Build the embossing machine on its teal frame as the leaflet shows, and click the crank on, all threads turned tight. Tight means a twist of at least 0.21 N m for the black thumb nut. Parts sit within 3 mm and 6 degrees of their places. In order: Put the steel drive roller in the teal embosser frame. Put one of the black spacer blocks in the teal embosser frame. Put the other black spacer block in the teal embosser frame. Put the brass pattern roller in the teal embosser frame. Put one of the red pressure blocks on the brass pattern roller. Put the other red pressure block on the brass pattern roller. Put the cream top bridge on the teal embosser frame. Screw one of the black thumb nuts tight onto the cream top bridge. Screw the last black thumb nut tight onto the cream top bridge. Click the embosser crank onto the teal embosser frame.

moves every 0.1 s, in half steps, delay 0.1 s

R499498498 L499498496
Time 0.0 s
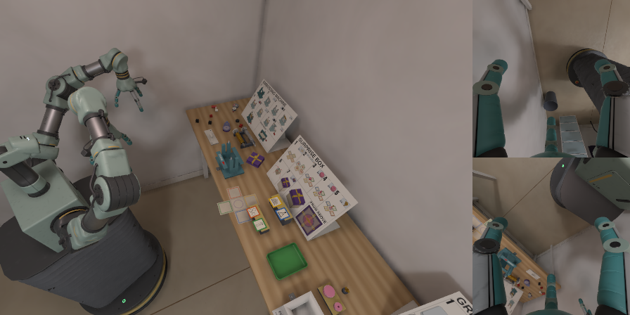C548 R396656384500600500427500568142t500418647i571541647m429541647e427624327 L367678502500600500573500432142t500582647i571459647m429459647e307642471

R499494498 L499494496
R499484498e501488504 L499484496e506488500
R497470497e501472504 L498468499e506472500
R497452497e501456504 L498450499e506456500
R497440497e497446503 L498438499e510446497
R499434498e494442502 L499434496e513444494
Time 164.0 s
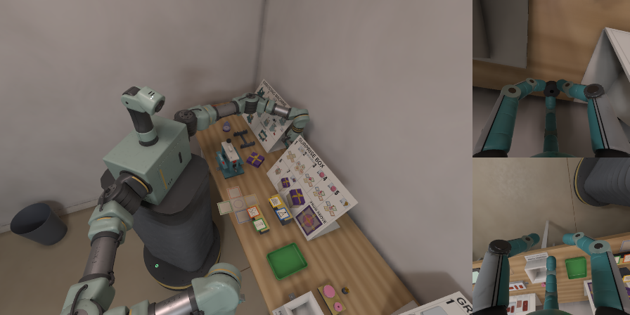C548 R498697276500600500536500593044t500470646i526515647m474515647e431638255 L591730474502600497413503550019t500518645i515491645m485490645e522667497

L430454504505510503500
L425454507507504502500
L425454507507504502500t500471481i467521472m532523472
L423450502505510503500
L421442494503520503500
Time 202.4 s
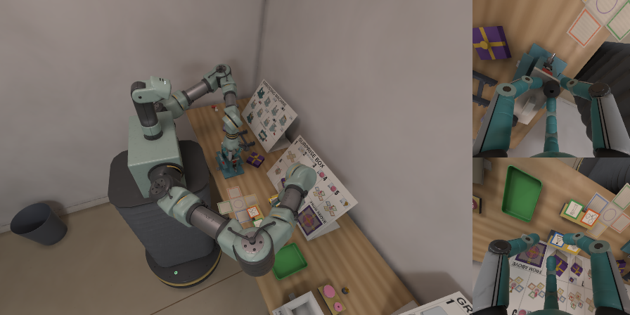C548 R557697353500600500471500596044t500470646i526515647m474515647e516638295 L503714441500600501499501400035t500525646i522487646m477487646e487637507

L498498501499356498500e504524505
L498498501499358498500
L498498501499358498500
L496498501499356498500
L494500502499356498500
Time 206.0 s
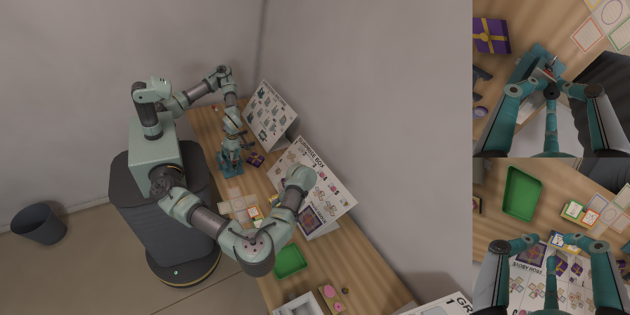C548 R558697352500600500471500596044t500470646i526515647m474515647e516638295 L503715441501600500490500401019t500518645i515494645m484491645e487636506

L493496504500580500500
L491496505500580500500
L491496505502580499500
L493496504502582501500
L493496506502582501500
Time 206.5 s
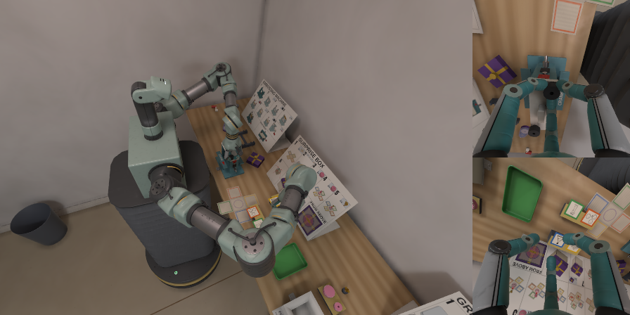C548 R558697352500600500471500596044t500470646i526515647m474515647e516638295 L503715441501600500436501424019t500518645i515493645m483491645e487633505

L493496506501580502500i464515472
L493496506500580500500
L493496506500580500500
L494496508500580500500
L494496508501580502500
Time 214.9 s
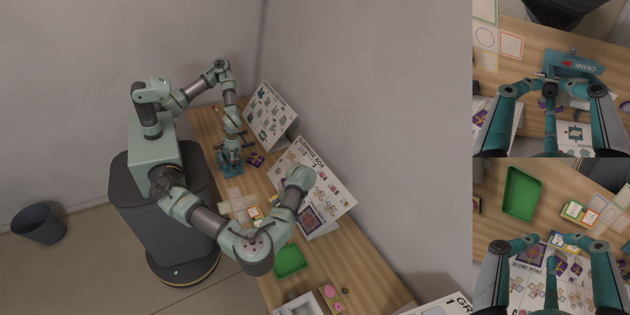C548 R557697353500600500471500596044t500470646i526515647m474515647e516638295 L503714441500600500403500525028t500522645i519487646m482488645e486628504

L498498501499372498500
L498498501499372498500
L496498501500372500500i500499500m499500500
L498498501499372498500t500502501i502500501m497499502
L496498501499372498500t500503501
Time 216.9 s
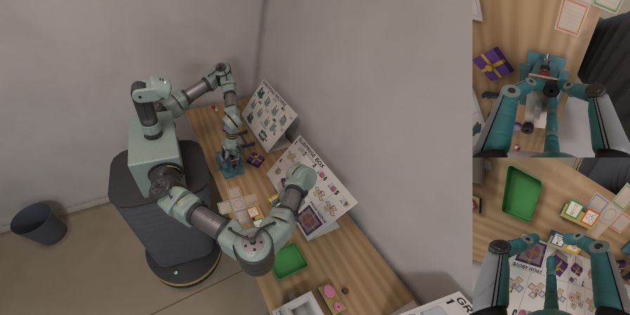C548 R558697353500600500471500596044t500470646i526515647m474515647e516638295 L503714441500600500446500416019t500519645i515489646m485494645e487634506

L496496501500578500500m535516472
L496494501500578500500t500474484i468523471
L496494501500578500500
L496494501500574500500m536514472
L496494501500552500500
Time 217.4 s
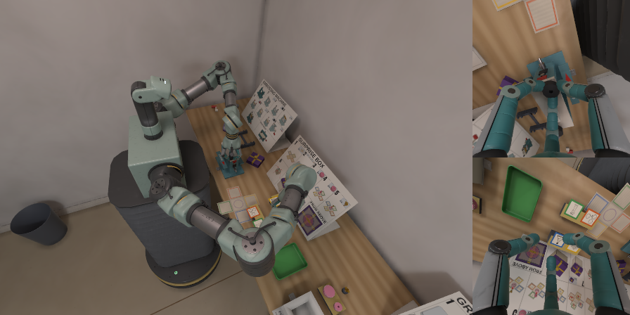C548 R558697353500600500471500596044t500470646i526515647m474515647e516638295 L503714441500600501409501459019t500518644i515489645m485494645e487631505

L496494501500528500500
hold
hold
hold
L496494501500526500500
L496494501500554500500i467524470m536514471
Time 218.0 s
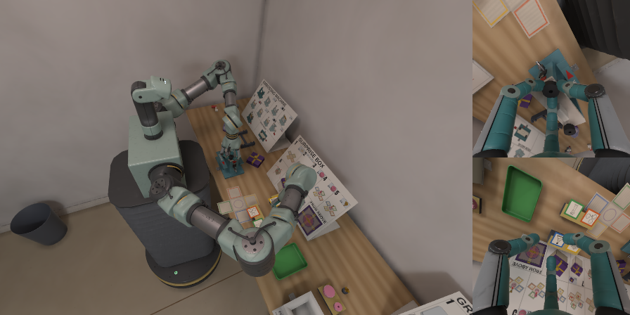C548 R558697353500600500471500596044t500470646i526515647m474515647e516638295 L503714441500600501404500470019t500518644i515489645m485494645e486631505

L496494501500576500500
L494494502500576500500
L494494500500556500500i468524471m536514471
hold
hold
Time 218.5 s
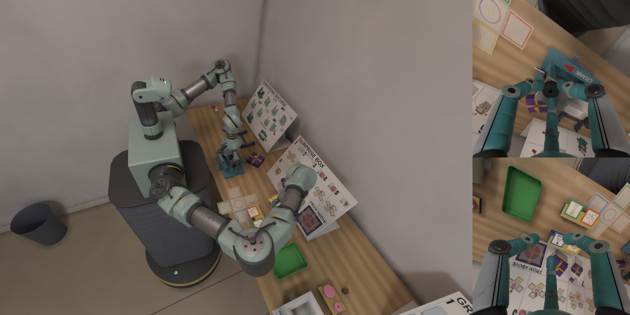C548 R558697353500600500471500596044t500470646i526515647m474515647e516638295 L503714441501600500401501514019t500518644i515489645m485493645e486629504

hold
Li467524470m536514471
L494494500500504500500
L494494500500526500500
L494494500500552500500
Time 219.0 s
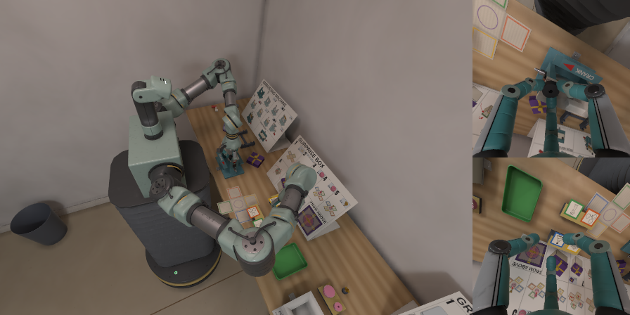C548 R558697353500600500471500596044t500470646i526515647m474515647e516638295 L503714441501600500402501519019t500518644i516490645m486492645e486629504

L494494500501572502500
L494494500501576502500m536513472
L494494500501556502500
L492494500500530500500
hold
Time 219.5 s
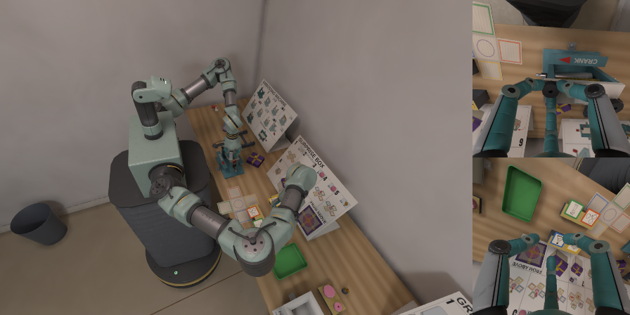C548 R558697353500600500471500596044t500470646i526515647m474515647e516638295 L503714441500600500419500559019t500518644i516490645m486492645e486627503

hold
Lt500480490i473519480m528513481
L492494500500498500500t500493497i490507495m511504495
L492494502500494500500t500501500i501500500m500499500
L492496502500486500500t500502500i502499500m499499500
L494496502500452500500t500503500i502499500m498499500e501500498
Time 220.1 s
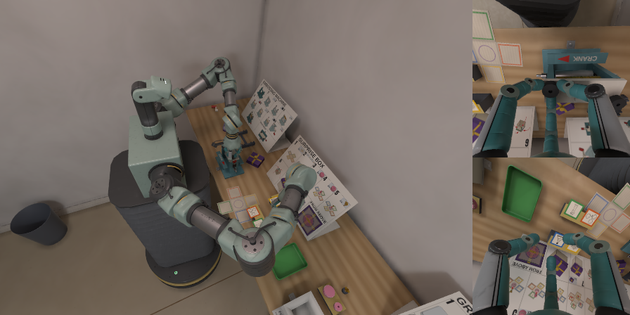C548 R558697353500600500471500596044t500470646i526515647m474515647e516638295 L503714441501600500421501562023t500519645i517488646m484490646e486627503

L496498501500414500500t500503500i502500500m499500499
L498498501500386500500t500501500
L498498501500374500500
L499498502499372498500m500501499
L497498503499372498500
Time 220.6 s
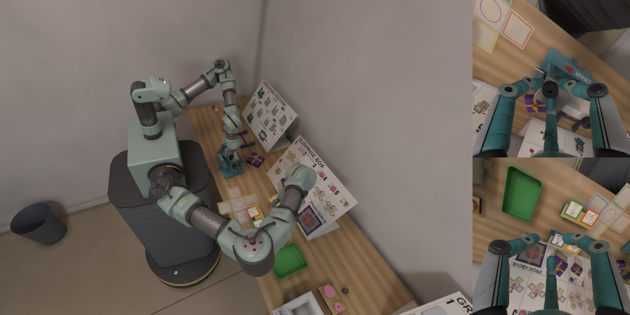C548 R558697353500600500471500596044t500470646i526515647m474515647e516638295 L503714441500600501401500489027t500521645i520488646m482490645e486629504

L496498501499372498500i501499500m498499500
L496498501499374498500t500502501m497498501
L498498501499372498500
L496500501500380500500i501500500m497499501
L498498501498414499500t500501500m498499501
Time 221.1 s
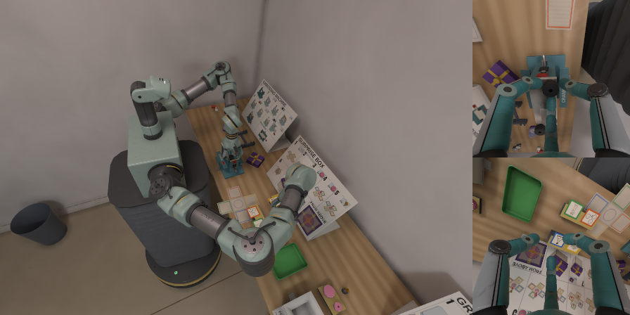C548 R557697353500600500471500596044t500470646i526515647m474515647e516638295 L503714441501600501443501418031t500523646i521487646m480488646e487632505

Lt500502500i501500500
L496498501499486498500i501500500m499499500
L496498501t500502501m499499500
Li501500500
Lt500497500i497502500m503502500
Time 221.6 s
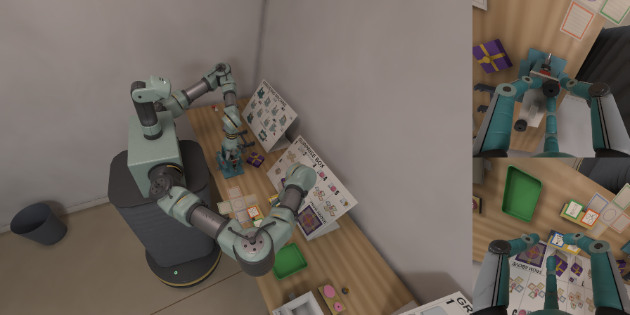C548 R557697353500600500471500596044t500470646i526515647m474515647e516638295 L503714441501600501468501405035t500526646i522487646m478487646e487635506

L499498502500502500500t500495500i496502500
Li496502500m504502500
L497498503500504500500t500496500i496502500m504502500
L496498501500510500500t500501500i496503500m504502500
L496498501500530500500t500495498i494504497m505503498
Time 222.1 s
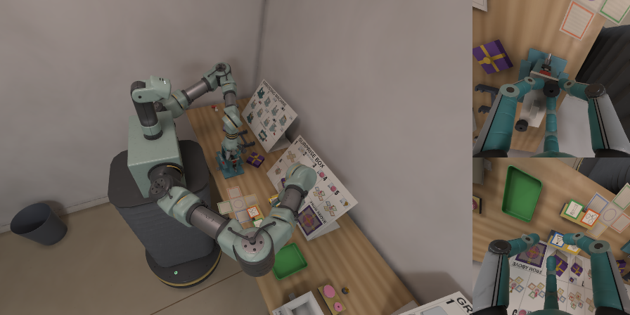C548 R558697353500600500471500596044t500470646i526515647m474515647e516638295 L503714441501600501467501406026t500521647i518489647m483490646e487635506

L496498501500554500500t500484493i482511489m517510490
L496498501500570500500t500476488i473516481m525515482
L496496501501578502500t500475486i472517479m526515480
L494496502501578502500t500473484i470519476m529516477
L495496504501578502500t500471482i467521473m532518474
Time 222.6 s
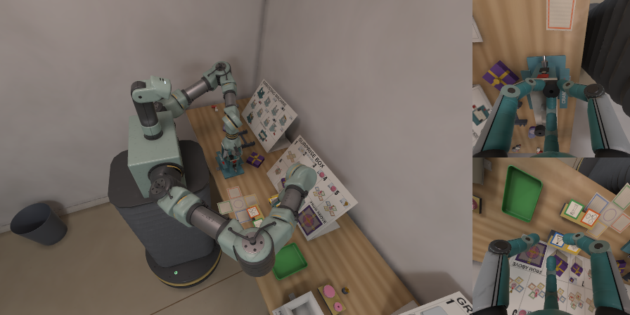C548 R558697353500600500471500596044t500470646i526515647m474515647e516638295 L503714441500600501431501428020t500519646i516489646m485492645e487633506

L497496503500578500500t500471481i466522471m533518472
L497496503500576500500t500472482i467524471m534516473
L496494501500554500500t500475485i471525475m531512477
Lt500473483i470528471m535511474
Li471529471
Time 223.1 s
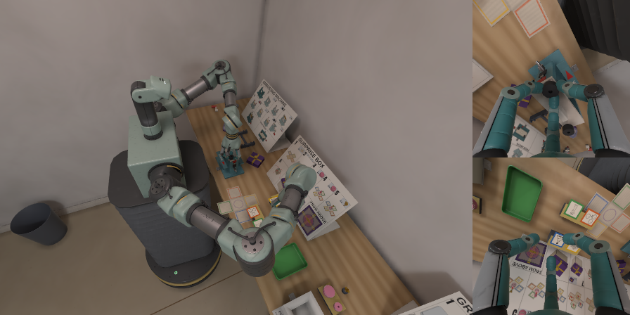C548 R558697353500600500471500596044t500470646i526515647m474515647e516638295 L503714441500600500404500472019t500517645i512485645m484497644e486631505

Li471530471m536510474
Lm536509474
Lt500479488i474523478m528511481
Lt500493497i491509495m511503495
L496494501500498500500t500501500i500499500m499500500
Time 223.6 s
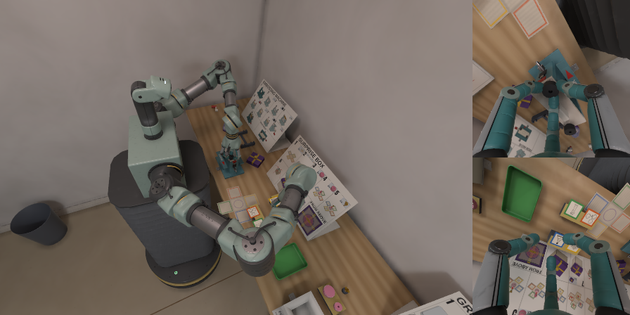C548 R558697353500600500471500596044t500470646i526515647m474515647e516638295 L503714441500600500404500472020t500518645i513485645m484496645e486630505

L496496501500496500500t500502500i502499500m499499500
L496496501500486500500t500503500i502499500m498499500
L496498501499448498500i502500499m498499499
L498498501499404498500
L498498501499370498500
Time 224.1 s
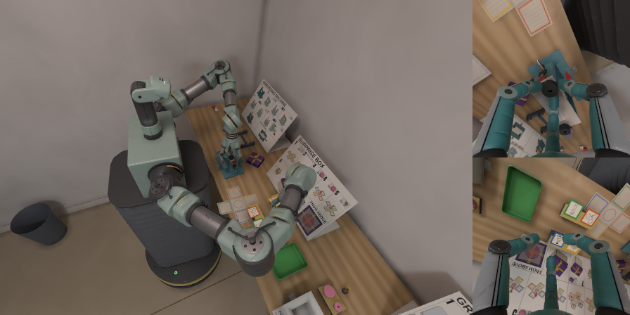C548 R557697353500600500471500596044t500470646i526515647m474515647e516638295 L503714441501600500410501456026t500521645i516483646m481495645e486631505

L499498502500358500500e504520505
L499498502499356498500
L496498501499356498500t500501500i502500501m499498501
L496498501499356498500
L496498501499354498500
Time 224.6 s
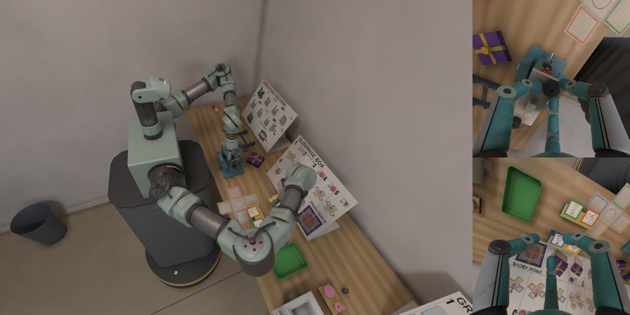C548 R557697353500600500471500596044t500470646i526515647m474515647e516638295 L503714441501600501492501400029t500522645i517484645m480493645e487635506

L499498502498354499500
L498498501499354498500m499499500
L496498501499356498500
L496498501500356500500
L496498501499356498500i501500500
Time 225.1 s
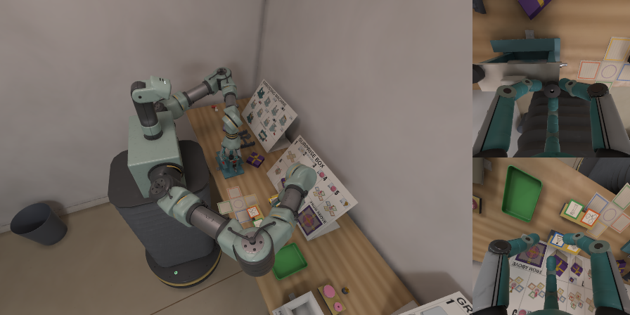C548 R558697353500600500471500596044t500470646i526515647m474515647e516638295 L503714441501600501584500445029t500523645i518485646m479492645e488641508

L497500503498354499500
L496498501499354498500
L496498501498354499500t500501500i502501500m500498500
L496498501500354500500t500502501m499498501
L498498501500354500500m499498501e504534501
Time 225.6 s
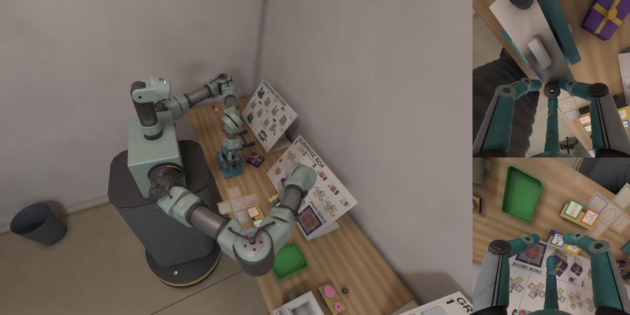C548 R557697353500600500471500596044t500470646i526515647m474515647e516638295 L503714441501600500582499557032t500523645i520485646m479490645e489651510

L498498501500356500500t500502501i502501501m499498501
L498498501499356498500i502501501m500498501
L496498501499356498500
L496498501499362498500t500501500i501501500m500498500
L496498501499402498500
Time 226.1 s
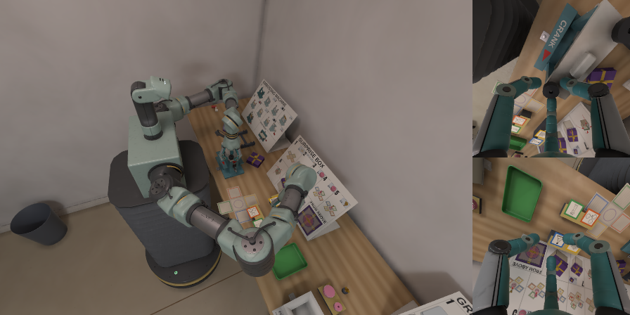C548 R557697353500600500471500596044t500470646i526515647m474515647e516638295 L503714441501600501490499599035t500525646i522486647m478488647e490659509

hold
L498498501500486500500
hold
hold
Lt500496500i497502500m503502500
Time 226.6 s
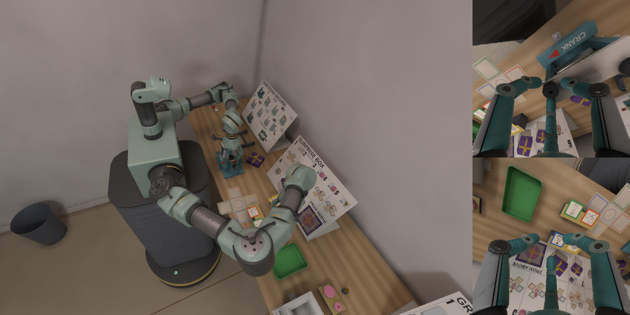C548 R557697353500600500471500596044t500470646i526515647m474515647e516638295 L503714441500600501468499595035t500526646i522487647m478487646e490661509

L497498503500502500500i496503500
L497498503500504500500t500496500i496503500m504502500
L496498501500512500500t500496500i496503500m504502500
L496498501500550500500t500496500i496502500m504503500
L496498501500590500500t500498499i496502498m503502498
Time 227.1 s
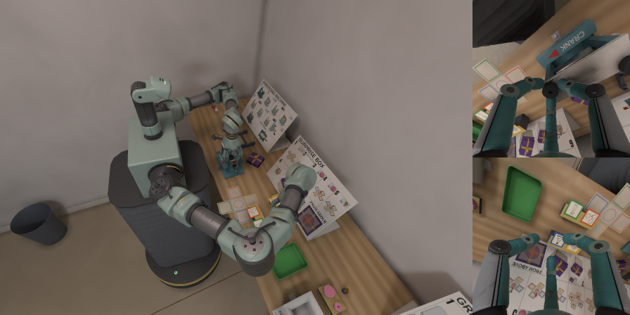C548 R558697353500600500471500596044t500470646i526515647m474515647e516638295 L503714441500600501472499596026t500520646i518490647m481489647e490661509

L496498501500622500500t500490495i484509491m516509491
L497498503500632500500t500482490i476516483m525514484
L499498502500636500500t500481489i476516483m527513483
L498496501500636500500t500479489i476517483m530512481
L498496501500636500500t500477487i474519480m534513477
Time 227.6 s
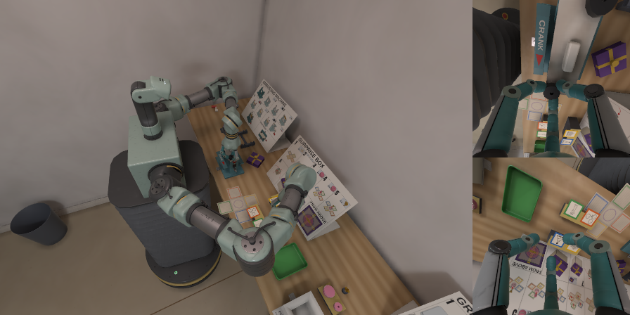C548 R557697353500600500471500596044t500470646i526515647m474515647e516638295 L503714441501600501557499582020t500517645i512490645m480494646e489654510

L498496499501636502500t500474484i473522476m538514473
L498496499501638502500t500473483i473524475m541512471
L496496499502638501500i475528474m540508472
L494494500500638500500i478532474m540503474
L492494500500634500500t499474483i480535474m540500475
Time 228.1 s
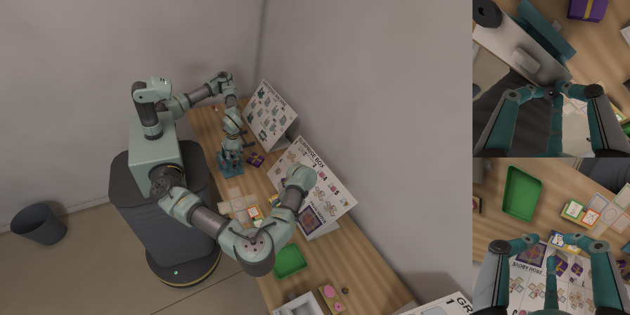C548 R558697353500600500471500596044t500470646i526515647m474515647e516638295 L503715441500600501600500497019t500516644i506483643m481503643e488646509

L491494498501616502500t499475484i482536474m541498475
L491494498501596502500t499474484i483537474m541496476
L489494499501580502500t499475484i485539474m541494476
L490494501501576502500t499475484i486541474m541492477
L493492506500572500500t498474483i488543474m536488480
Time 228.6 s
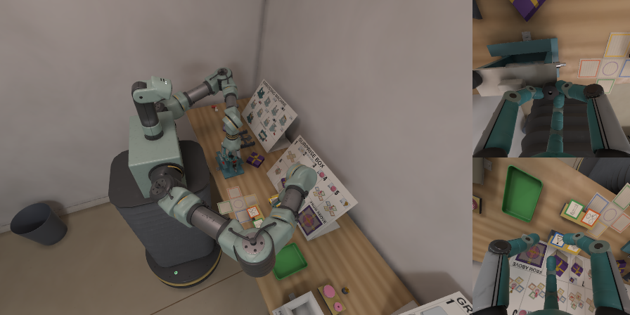C548 R558697352500600500471500596044t500470646i526515647m474515647e516638295 L503715440501600501570500428018t500516644i504481643m486507641e488641508

L496492507500572500500t498477485i489543475m532483484
L496492509501572502500t500479488i483528481m525499484
L495490510501572502500t500480489i486528483m524498486
L495490510501572502500t500481489i489528485m523497487
L492490509501568502500t500482490i493526488m521494490
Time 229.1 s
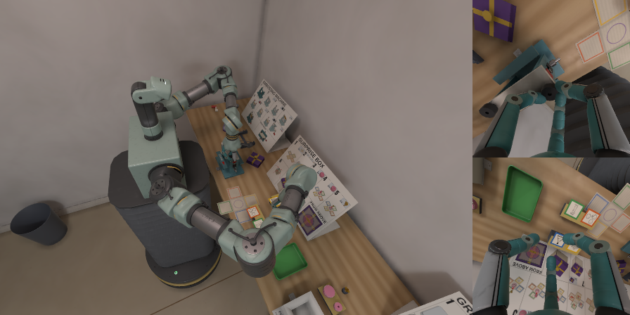C548 R558697352500600500471500596044t500470646i526515647m474515647e516638296 L503715440501600500519500402019t500516644i495480639m490512638e488638507

L495490510502548499500t500483491i496525491m518492492
L498490509t500482491i499523494m518492493
Lt500484493i505516500m514492496
Lt500486494i507514502m512490498
Lt500490496i512512505m507488501
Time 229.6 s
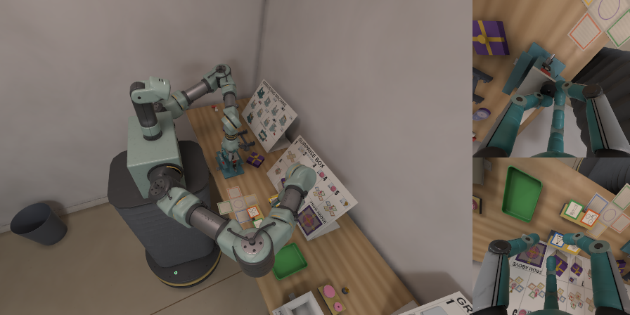C548 R557697352500600500471500596044t500470646i526515647m474515647e516638296 L502715440501600500497500400015t500515645i489488635m491512639e487637506

L502494508500506500500t500494497i517509507m502485503
L502494508500540500500t500496498i519507508m500483504
L504496507500580500500t500497499i520506509m499484505
L506498507500612500500t500498499i520505508m498485504
L509498504500624500500t500498499i520503508m499490503
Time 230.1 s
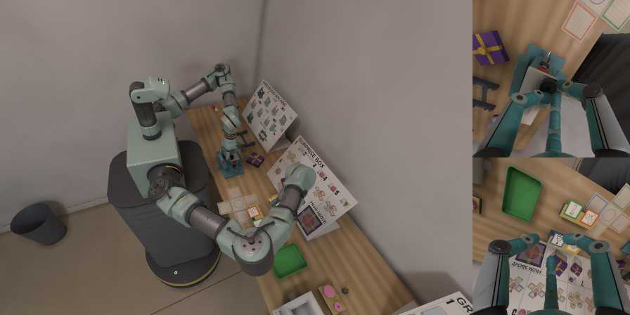C548 R557697353500600500471500596044t500470646i526515647m474515647e516638296 L501714441500600501470500405011t500517646i493490637m488501643e487635507

L510498499500628500500t500499499i520501508m498491502
L511500495499626498500i520501509m500492502
L510500493499614498500
L508498491499600498500t500496499i518501510m508499498
L509498489499590498500t500501501i522492512m501496501
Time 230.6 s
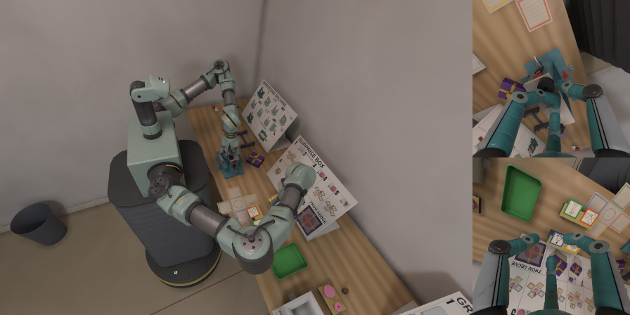C548 R557697353500600499471500596044t500470646i526515647m474515647e517638296 L501714443500600501407500463012t500516645i492494635m483500645e486631505

L511500488498586499500i526491514m499492503e501486489
L511500486498586499500t500502501i531489515m498490503
L509500487498584499500i536487516m499489503
L506498484498584501500i542485517m501492501
L503498482498584501500i547483518m503497500
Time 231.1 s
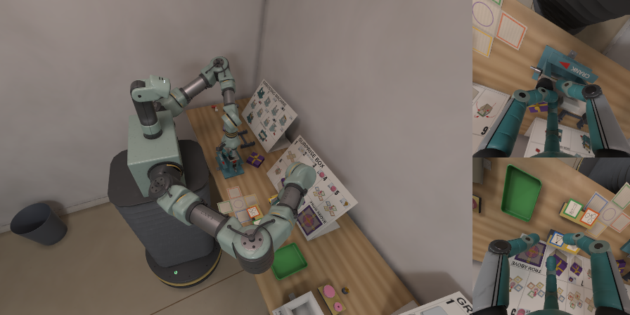C548 R557697354500600499471501596044t500470646i526515647m474515647e516638296 L502714444500600501404500530012t500517646i494500635m483491647e485627504

L501500481500586500500i552481517m502500499
L498500480500580500500i556478517
L496502480500558500500i559474516
Li560471515
Li559470515
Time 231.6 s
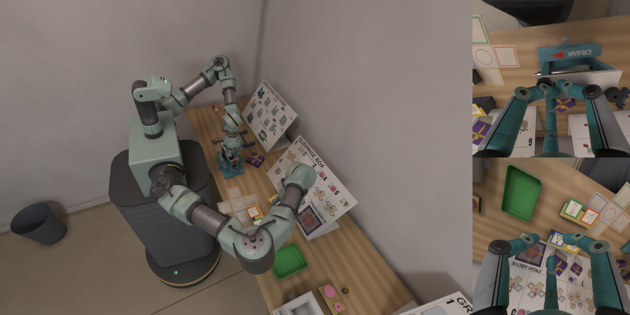C548 R558697354500600499471501596044t500470646i526515647m474515647e516638295 L504713444501600501430500571011t500518647i499505636m485491646e485625503

hold
Li557469514
L490502480t500503500i560467513m497499500
L492496486t500510500i566463510m491495500
L494488493t500510500i565462510
L495480491i563463509
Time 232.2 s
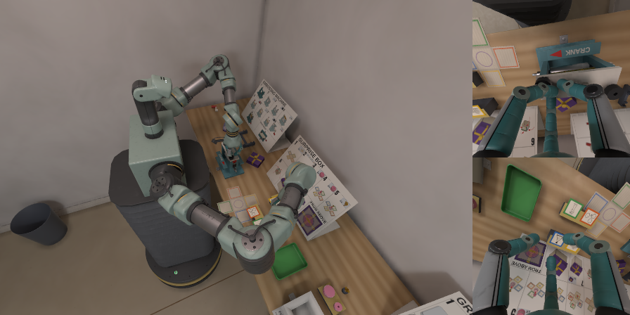C548 R558697354500600499471501596044t500470646i526515647m474515647e516638295 L504713445501600502430500571017t500524647i502502638m480489646e484624504

L492476481i559464508
L490476465
L489490468501494502500
L495498483500456500500i489504500
L499500498498414501500i470516499
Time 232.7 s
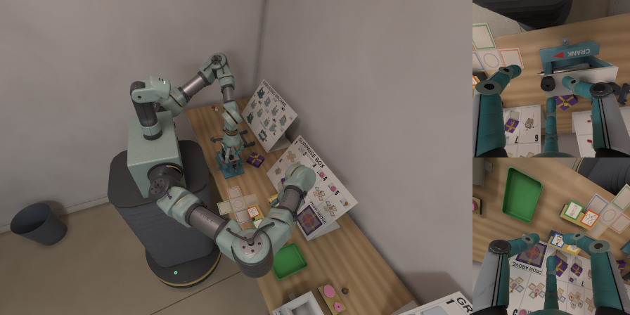C548 R557697352500600500471500596044t500470646i526515647m474515647e516638295 L502709441501600501430500572065t500528647i558468648m476486646e484623503

L498500507498382499500i469517499
L497498505498372499500i481510497
L496496501499370498500
L495496497499368498500i496502499
L497498497499368498500e503510503
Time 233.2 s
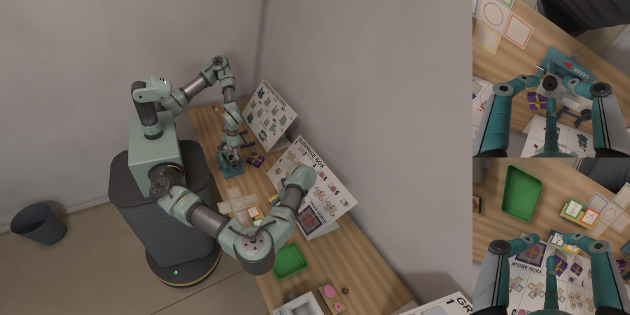C548 R557697353500600500471500596044t500470646i526515647m474515647e516638295 L503710442500600500400500493040t500528647i525485647m476486646e484626504

L498498501499368498500
L497500503500368500500
L497498503500368500500
L496498501498368499500
L498496501499368498500
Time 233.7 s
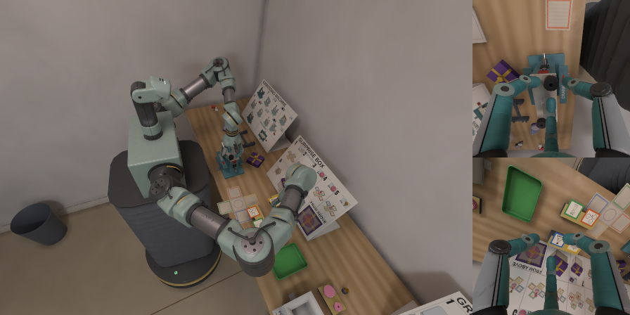C548 R558697353500600500471500596044t500470646i526515647m474515647e516638295 L503710441500600501442501419040t500528647i524486646m476486646e485628505

L496498501499370498500
L496498501500370500500
L496498501499368498500
L499498502499368498500
L498498501499368498500
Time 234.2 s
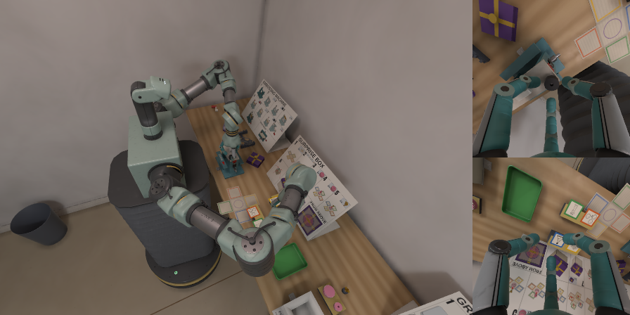C548 R557697353500600500471500596044t500470646i526515647m474515647e516638295 L503710441500600501534501406040t500528647i524486646m476486646e486632506

L496498501499368498500
L496498501499368498500e504520505
L496498501499370498500
L498498501499370498500
L498498501498370499500
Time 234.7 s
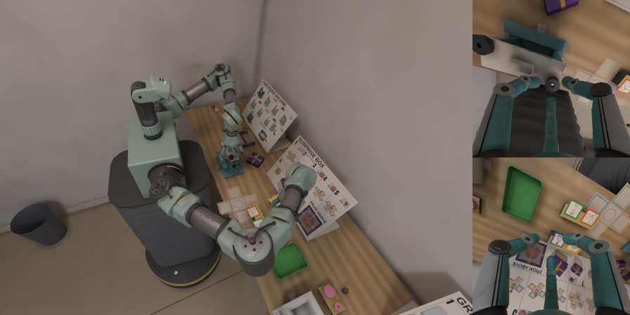C548 R557697353500600500471500596044t500470646i526515647m474515647e516638295 L503710441501600501599499485040t500528647i524486646m476486646e487637508

L496498501498368501500
L496498501498368501500
L496498501500368500500
L498498501499368498500
L498498501499368498500e504524505
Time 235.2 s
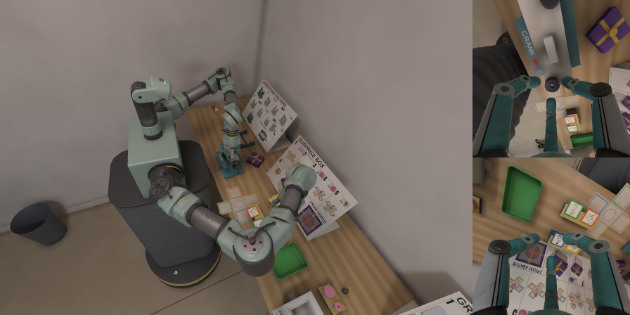C548 R558697353500600500471500596044t500470646i526515647m474515647e516638295 L503710441500600500568500573040t500528647i524486646m476486646e488643509

L496498501499368498500
L497498503500368500500
L497498503500376500500
L498498501500412500500
L498498501
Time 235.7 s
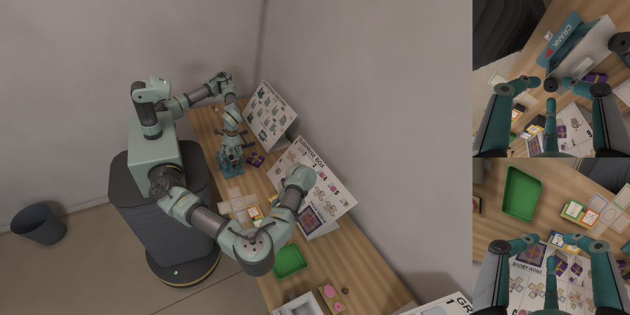C548 R557697353500600500471500596044t500470646i526515647m474515647e516638295 L503710441500600501487499599040t500528647i524486646m476486646e488648509

hold
L496498501500498500500
hold
hold
L498506501
L498516501t500494498i493504497m507504497
